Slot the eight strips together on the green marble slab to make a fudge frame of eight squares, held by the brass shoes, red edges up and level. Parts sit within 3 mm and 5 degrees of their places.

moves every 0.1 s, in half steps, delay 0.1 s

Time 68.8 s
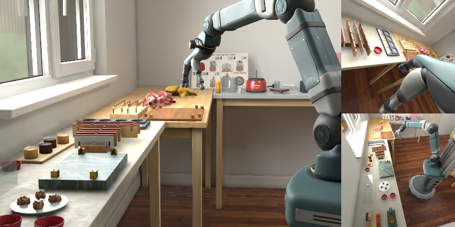C508 R519531651499600500451500587096t515488623i521606624m504606625e580471551

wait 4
Re500490500
hold
R500502500e499486503
Re499484503
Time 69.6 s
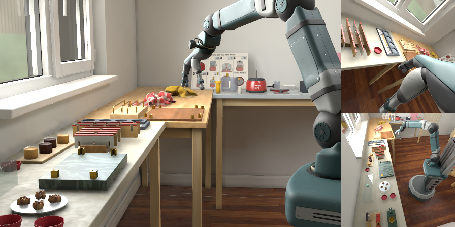C508 R519530651499600500451500587096t515488623i521606624m504606625e580469551

Re499480503
Re499480503
Re499478503
Re499476503
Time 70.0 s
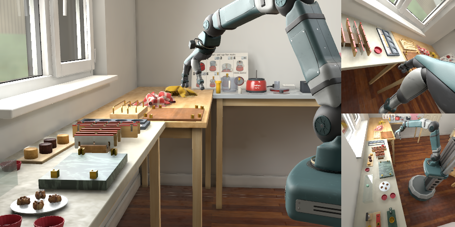C508 R519531651499600500451500587096t515488623i521606624m504606625e580465552

Re497476503
R500502500e498474505
Re498472505
Re496470506
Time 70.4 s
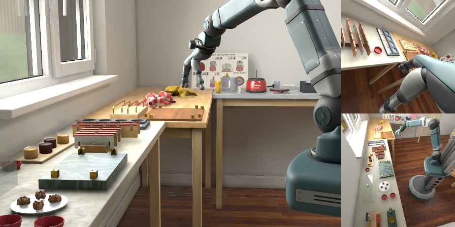C508 R519531651499600500451500587096t515488623i521606624m504606625e579460553

Re497468508
Re495468509
Re495468509
Re495468509
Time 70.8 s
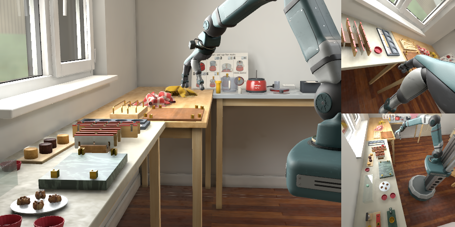C508 R519531651499600500451500587096t515488623i521606624m504606625e578453554

Re495468509
Re494468511
Re494468511
Re494468511
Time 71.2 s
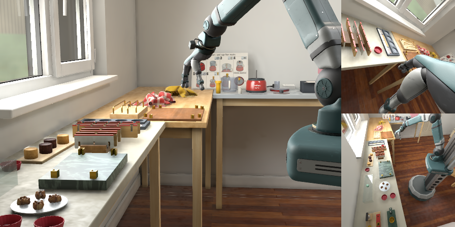C508 R519531651499600500451500587096t515488623i521606624m504606625e577446557

Re494468511
Re492468512
Re493468514
Re493470514
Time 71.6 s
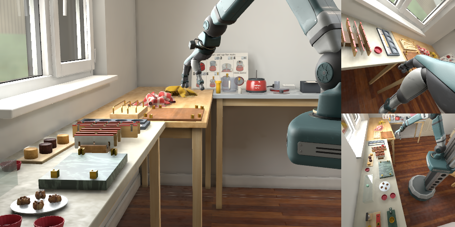C508 R519531651499600500451500587096t515488623i521606624m504606625e576439559

Re493472514
Re493472514
Re493472514
Re493472514
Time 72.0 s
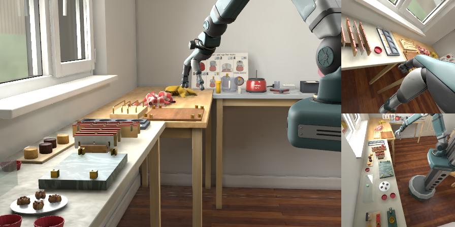C508 R519531651499600500451500587096t515488623i521606624m504606625e574433563

Re491474515
Re491474515
Re491474515
Re492474517
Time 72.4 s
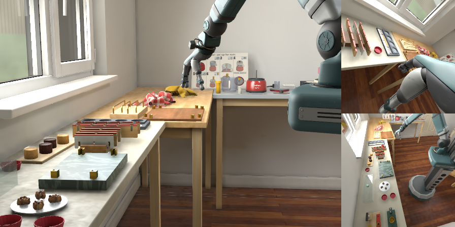C508 R519531651499600500451500587096t515488623i521606624m504606625e572427566

Re492476517
Re491476515
Re492478517
Re491478515
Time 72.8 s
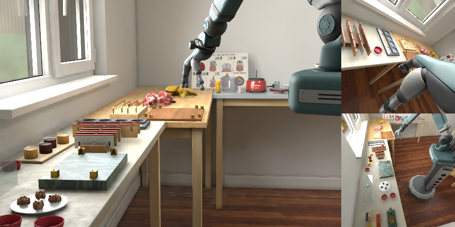C508 R519531651499600500451500587096t515488623i521606624m504606625e570422570

Re491480515
Re491480515
R502498499e491480515
Re491480515
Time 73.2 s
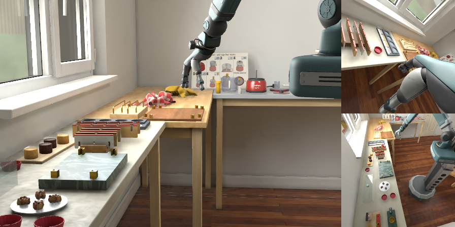C508 R519531651499600500451500587096t515488623i521606624m504606625e568417573

Re492482517
Re491484515
Re494488511
Re495490509
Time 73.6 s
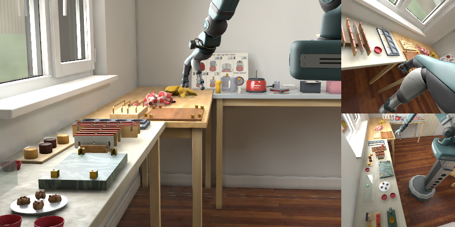C508 R519531651499600500451500587096t515488623i521606624m504606625e566413576

Re495490509
Re495490509
hold
Re497494503
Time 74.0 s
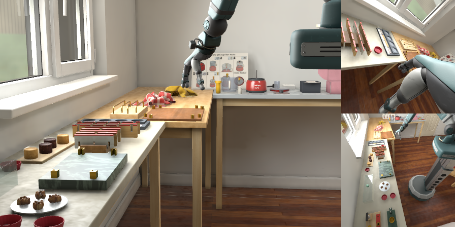C508 R519531651499600500451500587096t515488623i521606624m504606625e565411579

Re498494505
hold
R500498500e499496503
hold
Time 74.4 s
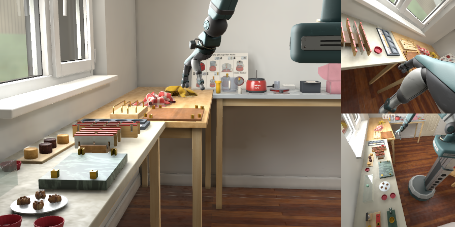C508 R519531651499600500451500587096t515488623i521606624m504606625e564410579

hold
R500500500
hold
hold
R516506487501510506500t500508501i500493501m500492500
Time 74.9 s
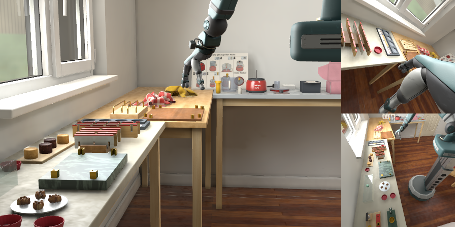C508 R519531651499600500451500587096t515488623i521606624m504606625e564410580

R533514475500520515500t500512501i500488501m500488500
R542518467500526520500t500513501i500486501m500488500
R547522463500528520500t500512500i500489500m500488500
R548524460499528522500t500512500i500489500m500488500
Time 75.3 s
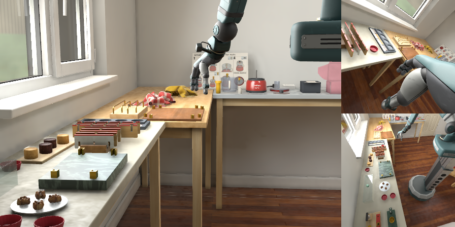C508 R526534646488599501466495594077t515501624i521592626m504594625e566408580

R550522459499530522500t500512500i500489500m500488500
R549522457499530524500t500512500i500489500m500488500
R547524458501528523500t500511500i500488500m500488500
R546524459501528523500t500509500i500488500m500488500
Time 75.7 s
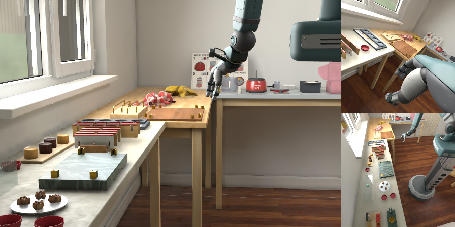C508 R536539637471595505489491599048t515515625i521578626m504579625e569408581

R545526457499528524500t500509500i500487500m500488500
R545524457499528524500t500509500i500488500m500488500
R544524455499526524500t500510500i500493500m500494500
R538524458501524523500t500504500i500496500m500495500
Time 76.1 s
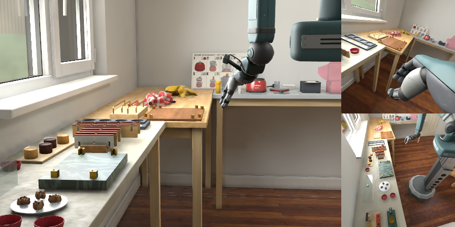C508 R545544627455588513512492599022t515526625i521563626m504564626e571413585

R533522464500520520500t500505500
R519512479500512511500t500502499i500497499m500498499
Rt501509498i500494498m500497499
R502500499t500502500i500500499m500499500
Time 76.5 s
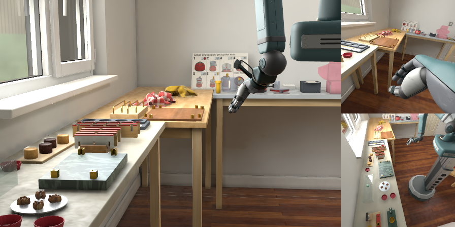C508 R551547621447582519524493597013t515532624i521559625m504560625e572420589

R500500500500500500500i500502500
Rm500501500
hold
B505500501
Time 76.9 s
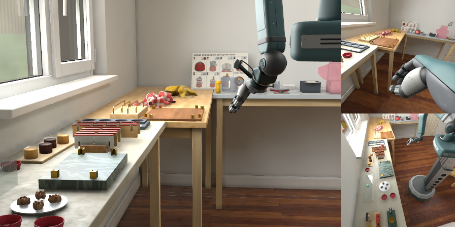C508 R551547621446582519524493597011t515533624i521560625m504560625e572420590

B514500502
B524500504
B532500506
B541500508
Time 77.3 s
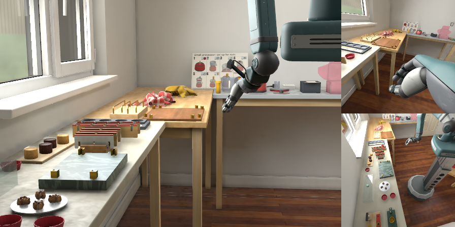C508 R543547624446582519524493597012t515533625i521560625m504560625e567420592

B549500509
B555501511
B560501512
B564501510
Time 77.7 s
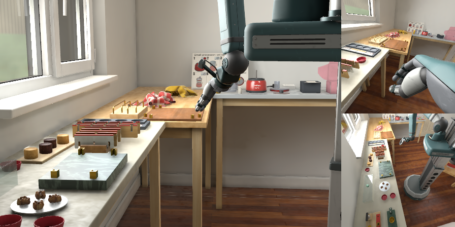C508 R519547632446582517520493598012t515533625i521560625m504560625e546420600

B566501510
B567501511
B567501511
B566501511
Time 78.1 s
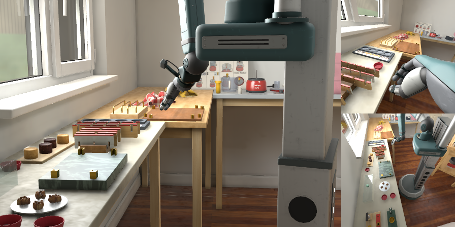C508 R489547641445582515517493598012t515533625i521560625m504560625e516420610

B563501511
B559501510
B553500509
B545500507
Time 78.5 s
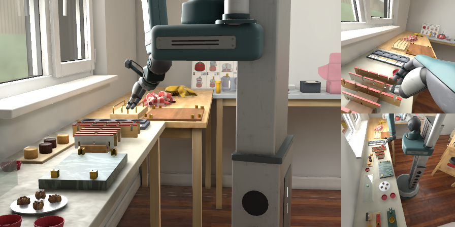C508 R460547649445582513514493599012t515533625i521560625m504560625e488420619

B537500507
B530500506
B521500504
B510500502
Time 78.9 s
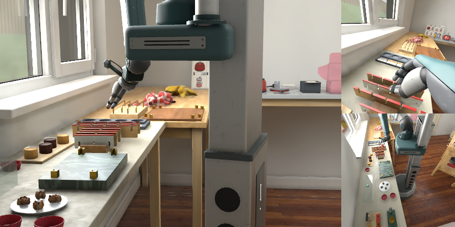C508 R443547653445582512512493599012t515533625i521560625m504560625e470420624

hold
hold
hold
hold
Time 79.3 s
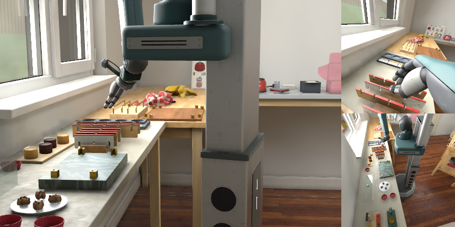C508 R443547653444582512512493599012t515533625i521560625m504560625e468420625

R502526495
R506550489499498498500
R504554490
R503546492
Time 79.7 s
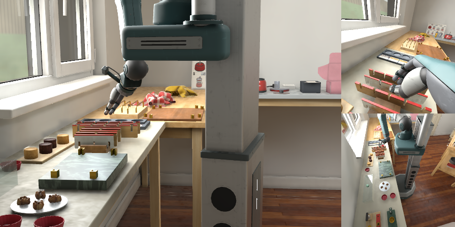C508 R443554652445583511511494599012t515533625i521560625m504560625e466425627

R502528495
R501512497
R502502499
hold
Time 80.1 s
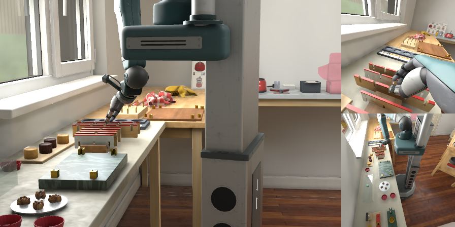C508 R443559651445583511511494599012t515533625i521560625m504560625e465432629

hold
R500500500
R500502500
R501514497501498497500
R500528496
R501530497
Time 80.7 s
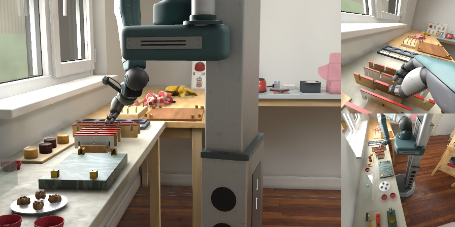C508 R444561651446583511510493599012t515533625i521560625m504560625e465434629

R502524499t500506500i500497501m500496501
R500514500
R500506500t500506500i500495500m500495500
R499502503t500505500i500493500m500494500
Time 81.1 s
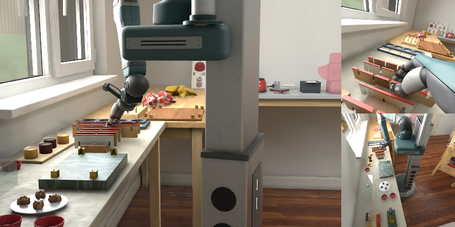C508 R444566650446583511510493599005t515538625i521558626m504557626e464439630

Rt500500499i500495500m500499500
Rt500507497i500496498m500498498
Rt501514495i499493496m500497497
Rt502519493i499491495m500495497
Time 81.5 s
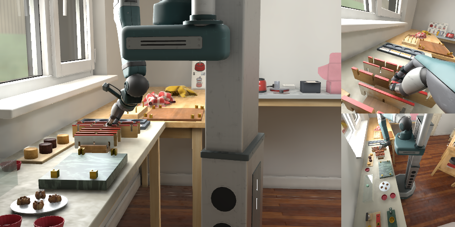C508 R443566651446583511510493599002t515538624i521555626m504555625e464439630

R501500502t502517494
R501496502
R500474500t502515494
R502450499
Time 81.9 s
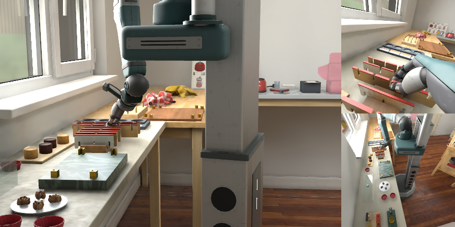C508 R444565651446583511510493599001t515540624i521555625m504556625e464439630

R508426503500502500500
R518412507500506500500
R544420516500512500500
R570440522500518500500
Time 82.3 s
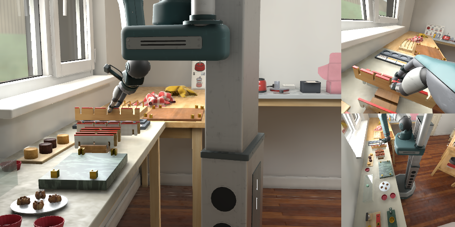C508 R447549652446583513513493599001t515540624i521555625m504556625e468424627

R588468523500524500500
R600490520500528500500
R607498517500530500500
R608500515500530500500
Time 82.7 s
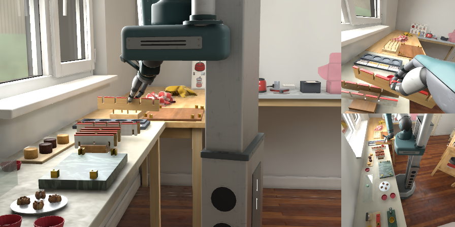C508 R467543657450583523532493595001t515540624i521555625m504556625e482415628

R609500510500530500500
R609500506502530499500
R610500503501530497500
R610502499499530498500
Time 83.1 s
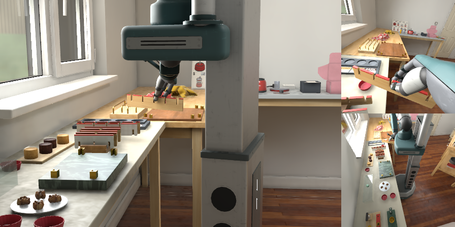C508 R490542660456583534552493585001t515540624i521555625m504556625e498416631

R611502494500530500500
R611500490500530500500
R611500485499530498500
R607500481500530500500
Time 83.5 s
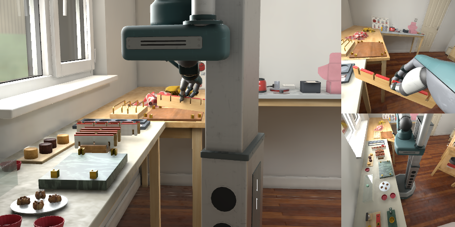C508 R514542659465583543570493571001t515540624i521555625m504556625e515416631

R595500477500528500500
R578500480499522498500
R549500488501514497500
R523500492
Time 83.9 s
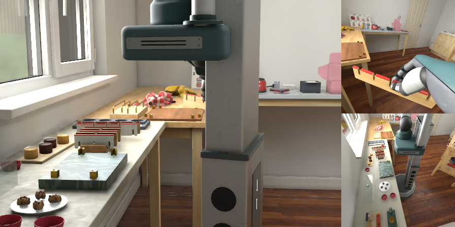C508 R533542655473583548582493557001t515540624i521555625m504556625e530416627

R507500497
hold
hold
B500500502
B500500507
